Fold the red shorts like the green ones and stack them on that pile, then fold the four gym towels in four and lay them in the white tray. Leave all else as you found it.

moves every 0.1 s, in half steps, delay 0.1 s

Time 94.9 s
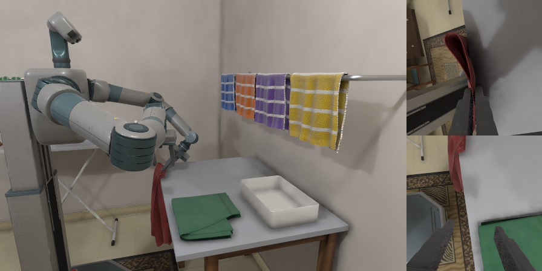C514 R458598509502591542600500496069e459546397 L441645603434573483571568518005e424546644

R508500547494498499500 L568502518e542514442
R509498545 L566502518503500497500e540508443
R508498543496498500500 L563502516502500494500
R509498541496498500500 L558500516502500494500
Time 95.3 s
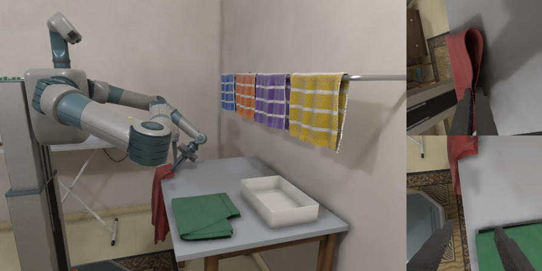C514 R460598517501592538600500497069e466547408 L453645605432571482569570517006e430550634

R508500538496498500500 L555500515502500494500
R508500538496498500500 L550500515
R507500534 L548500514502502494500
R505500528496500498500 L541500511
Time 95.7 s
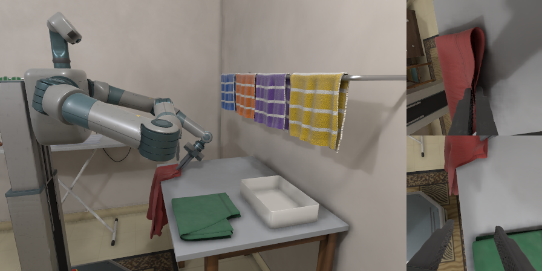C514 R462598524500593536600500498069e470547417 L463645608434573483570569518005e435553626

R503500519 L527500507
R501500509498500499500
L502500501501500498500
R496502500 L499500502
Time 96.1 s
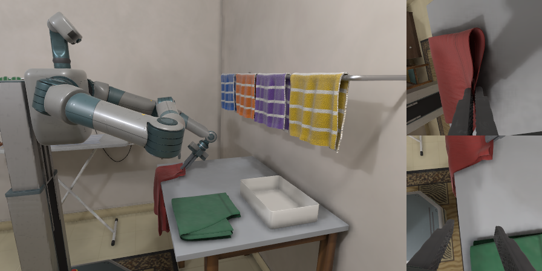C514 R463597528501594534600500498069e473547422 L469645609434574484572568518005e437555618

hold
hold
hold
hold
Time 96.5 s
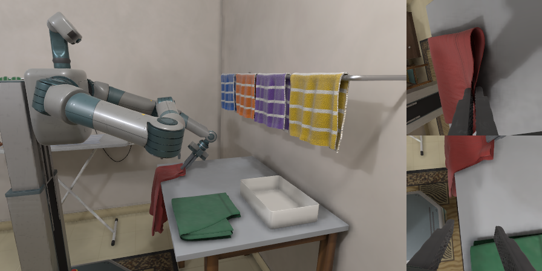C514 R463598528501594534600500498069e473547422 L469645609435574484572567518005e437555618

hold
R500502500
hold
hold
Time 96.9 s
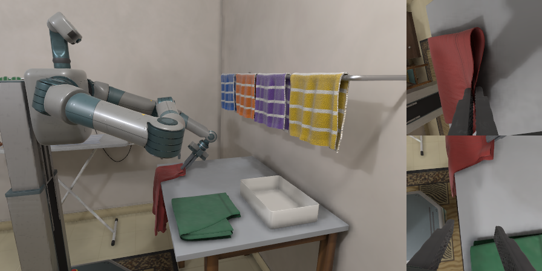C514 R463598528500594534600500499069e473547422 L469645609435574484572567518005e437555618

hold
R498500499
hold
B504500500
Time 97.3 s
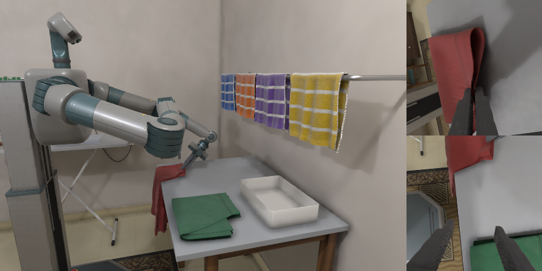C514 R463598528500594534600500499069e473547422 L469645609435574484572567518005e437555618

B513500499
B524499498
B534499498
B541499498
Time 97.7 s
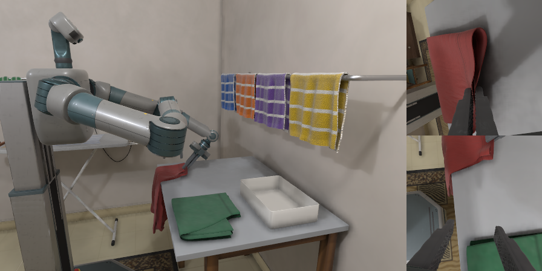C514 R467597529501594534600499498069e477547423 L473645610435574484572567518005e443556619

B545499497
B545499497
B543500498
B538500498
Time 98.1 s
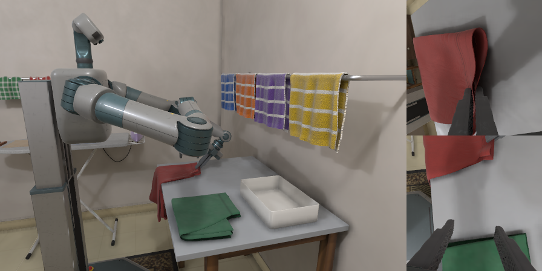C514 R487598532501594534600500497069e495547426 L493646613434574484572567517005e462556622

R494500499 B531499498
B522499498
B511500499
hold
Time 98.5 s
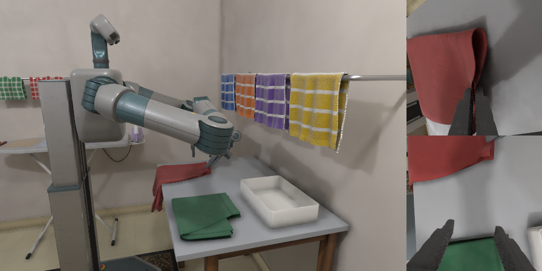C514 R501598535501594534600500497069e508547428 L507646616434574485572567517005e475555626

hold
hold
hold
hold
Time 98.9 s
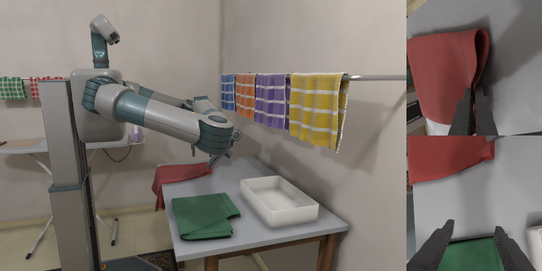C514 R500597534501594534600500497069e508546428 L507645616435575485573567517005e476555626

hold
hold
hold
hold
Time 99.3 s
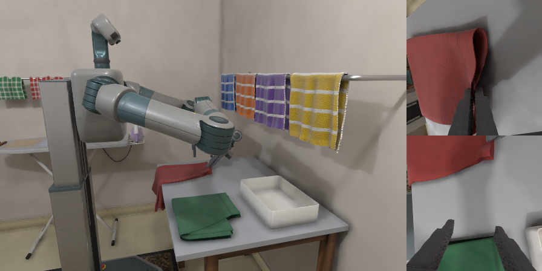C514 R501598535501594534600500497069e508547428 L508645616435574485572567517005e476555626

R496502500
R487502499500498500500 L508500506502498496500
R475502498500494500500 L519500512502494490500
R460502498500492500500 L532500522504492485500
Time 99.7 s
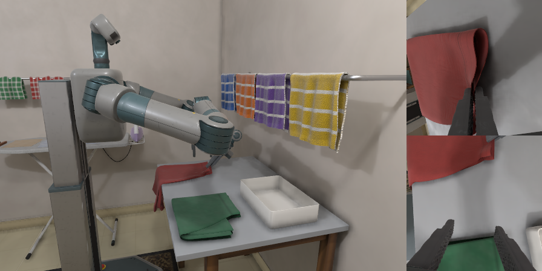C514 R500598535501594534600500497069e508547428 L508645616435574485572567517005e476555626

R449502498500490500500 L538500527506490481500
R442500497500488500500 L548502531507490479500
R439500496500488500500 L551502533506490476500
R437502495500486500500 L556502533507490473500
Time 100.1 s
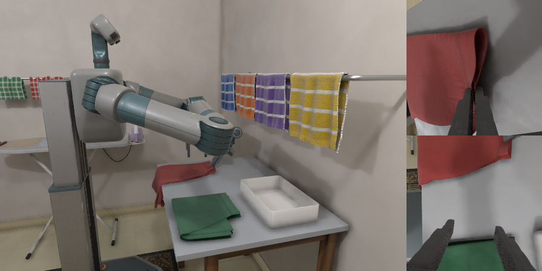C514 R494598534499594534600500502069e508548429 L513645620442579484576561522005e476554627

R436502497500486500500 L555502534510492472500
R438502497500486500500 L553502534510492472500
R442500497500488500500 L549502532509492473500
R450502496500490500500 L544502530508494477500
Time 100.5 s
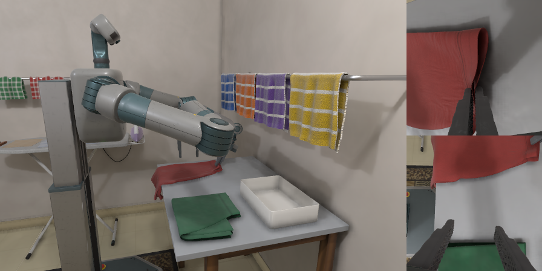C514 R484598534497594534600500509069e509549431 L523646625454588484583548528005e476551630

R458502497500492500500 L535502524508494482500
R471502496 L523502517506496487500
hold
hold
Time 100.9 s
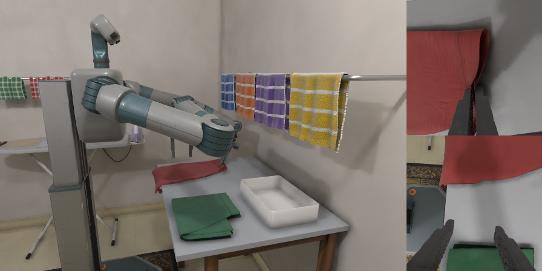C514 R475598533495594534599499515069e509550433 L531646630467593487587536534006e475549633

hold
hold
hold
hold
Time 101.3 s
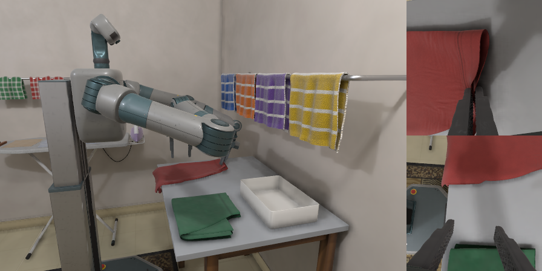C514 R475597533495594534599500516069e509550434 L531646631468594487587535534006e475549633

hold
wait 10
L500500500501500498512
L502500501501500498529
L502498501
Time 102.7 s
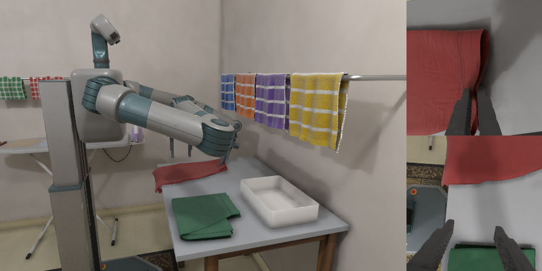C514 R475597533495594534599500516069e509550434 L531646631468594487587535534018e475549633

L504494500501500498506
R502504501 L510476502502500496500e509478495
R506506501498498499500 L515456504502502494507
R513508501496498500500 L519440506504502491500
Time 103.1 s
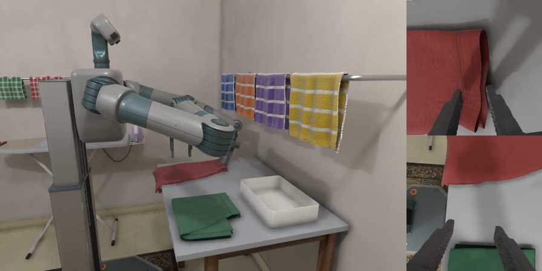C514 R475598533495594534599500516069e509550434 L533645631469594488588534534041e475548633

R515508500 L518436503504502491504
R517508501494498499500 L513442501504508491500
R518510499 L504450500502516490503
R520510500494498498500 L496458494500526489500
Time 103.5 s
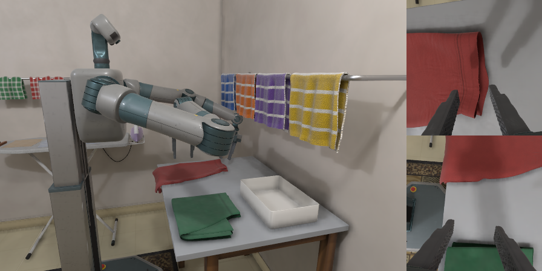C514 R477599534494595532599500517069e510549434 L536636632473596490590529534052e474538638

R522510499494500498500 L488464493499532491503
R522510499493498497500 L479466489499536491500e481452533
R524512499 L471468486499538491503
R524512499493498497500 L464468482499540491500
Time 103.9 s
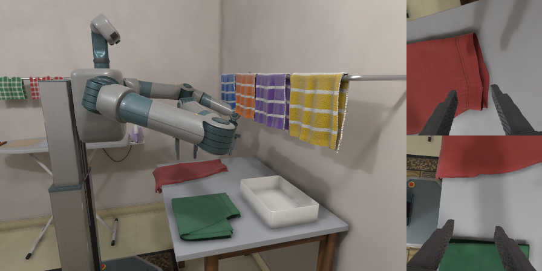C514 R482600533495596528598500518069e510549435 L535628631478597495596523517058e471530645

R527514498492498499500 L459470478499542491503
R527514498492498499500 L454474476499544491500
R529514499492498499500 L450478474499544491504
R529512499493500497500 L450480474498544488500e467462536
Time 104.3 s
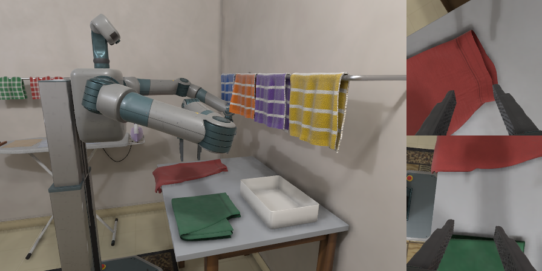C514 R486602533495597524598500519069e511548436 L529623627483599500598517493064e466523652

R529512499493498497500 L448480473498544488500
R529512499493498497500 L451482472498546490500
R529514499493498497500 L454484471499546491500
R530514500492498499500 L457488473498548495500
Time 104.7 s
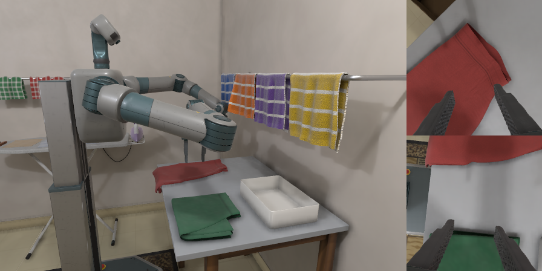C514 R491604533496598519598500520069e511547438 L521619623490599503594510467068e460516659

R531514498492498499500 L462488473497548497503
R531514498492498499500 L464488473496548498500
R529514497493498497500 L464490472496546498500
R529512499493500497500 L462490471496546498500e487484510
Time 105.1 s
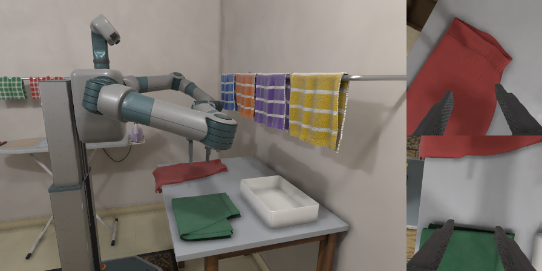C514 R497606533496599515598500521069e512547440 L514617619494600504581507442071e456514663

R529512499493498497500 L462490471496546498500
R529512499493498497500 L464490472496546498500
R527512498493498497500 L466492472496544498500
R527512498493498497500 L468494473496542498500
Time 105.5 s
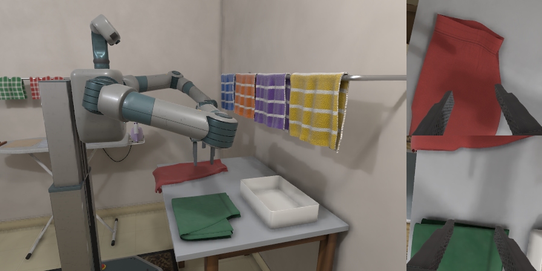C514 R502608533498599510597500522069e513546442 L508615614497600503562504422071e453512665

R527512498494498499500 L471494472496540498500
R524512499494498499500 L471496472496540498500
R522510499494500498500 L472496473496538498500
R522510499494500498500 L474498474498536499500e500492500
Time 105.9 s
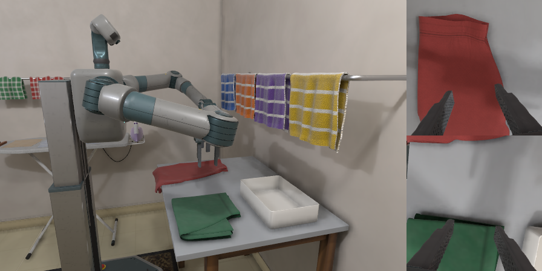C514 R507610533498600506597501523069e514546444 L503614610498600501542502409071e452512666

R522510499494500498500 L475498476498534499500e501488498
R520510500494498498500 L477498477498532499500
R518510499494498498500 L481500479498530499500
R516508498e504488511 L482500481498526499500
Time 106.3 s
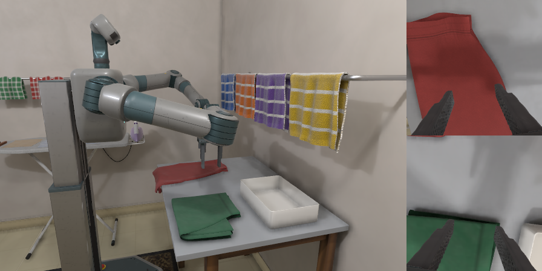C514 R510612533499600503597501524069e514546446 L499613606499600500524501403071e451511666

R513506499496500498500 L484500482498522499500
L488500488498516499500
R503502499
hold
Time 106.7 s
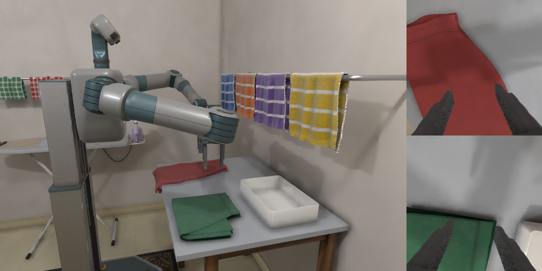C514 R514613533500600500597500524069e515544448 L496613603500600499508499400071e451511666

hold
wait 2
L499500497
L500500496
hold
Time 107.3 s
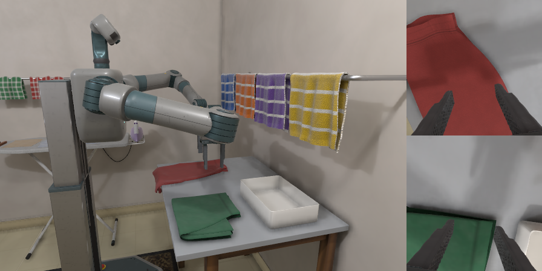C514 R514613533500600500597500524069e515544448 L496613603500600499506499400071e451511666

hold
hold
hold
B498501500
B492505500
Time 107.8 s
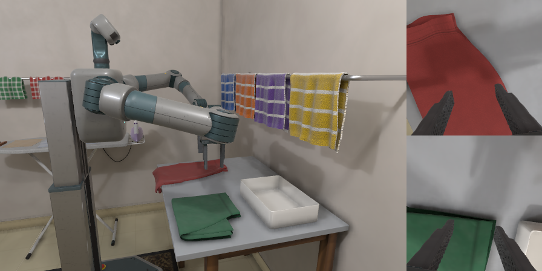C514 R514613533500600500597500524069e515544448 L496613603500600499506499400071e451511666

B483510500
B473516500
B464521500
B457525500
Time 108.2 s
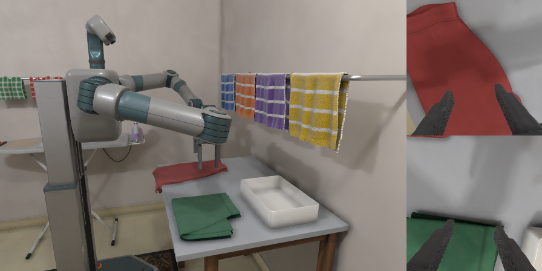C514 R507613535499600500597501524069e507544450 L490613604500600499506499400071e444511668

B451528500
B447530501
B444532501
B442534500
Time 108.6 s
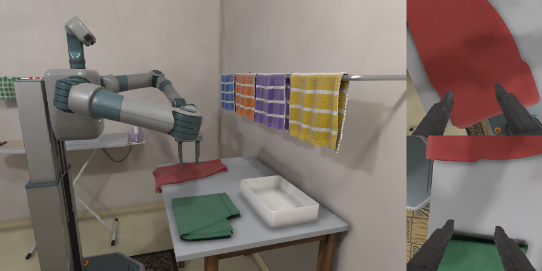C514 R480613543500600500597500524069e485544457 L463613612500600499507499400071e421511675

B441534500
B442533500
B445532501
B450529500
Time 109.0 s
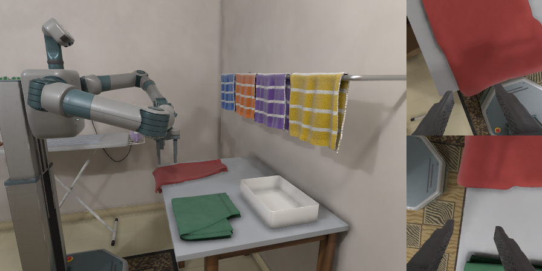C514 R452613551500600500597500524069e457544465 L435613621500600499507499400071e393511683

B456526500
B462522500
B470518501
B479512500
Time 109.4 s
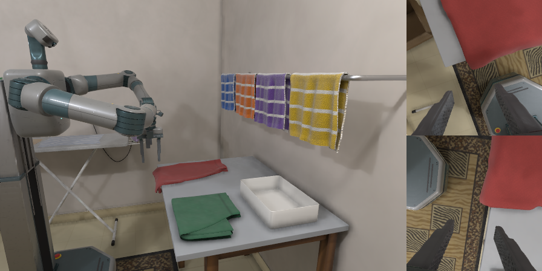C514 R432613557500600500597500524069e435544472 L414613627500600499507499400071e371511689

B488507500
hold
hold
hold
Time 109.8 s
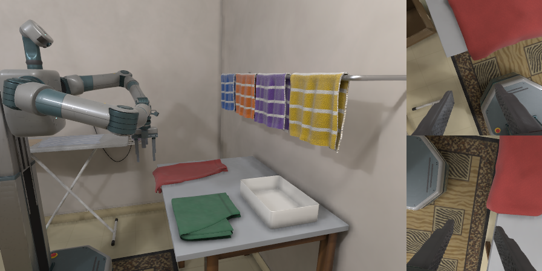C514 R427613559500600500597500524069e428544474 L409613628500600499507499400071e364511691

hold
hold
hold
hold
